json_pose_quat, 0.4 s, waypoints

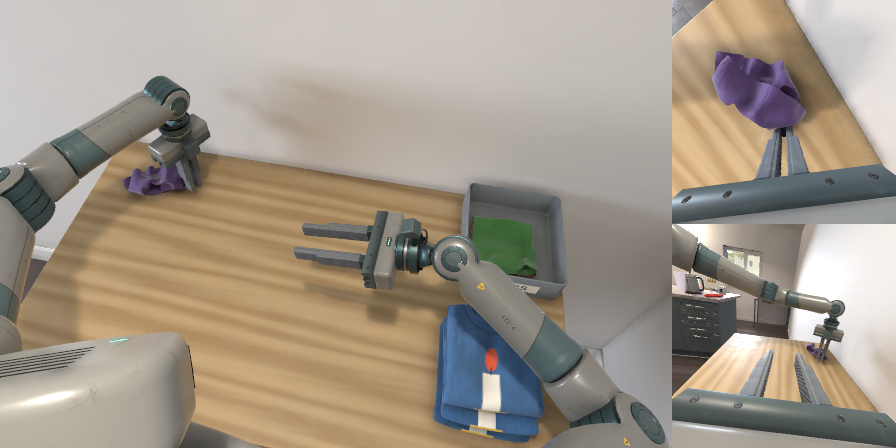R 518 10 223, -1 98 -21, 100 1 0, 40. L 726 361 29, 0 0 -100, 92 -38 0, 9. Base. Camera 55 -149 961, 57 13 -81, 26 -97 2
{"right": {"position": [0.518, 0.010, 0.223], "rotation": [0.446, -0.549, -0.552, -0.441], "gripper": 0.040}, "left": {"position": [0.726, 0.361, 0.029], "rotation": [0.001, -0.832, -0.556, 0.001], "gripper": 0.009}, "base": [0.000, 0.000, 0.000]}

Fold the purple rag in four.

{"right": {"rotation": [0.446, -0.549, -0.553, -0.440]}, "left": {"position": [0.718, 0.355, 0.075], "rotation": [0.001, -0.832, -0.555, 0.001], "gripper": 0.005}}
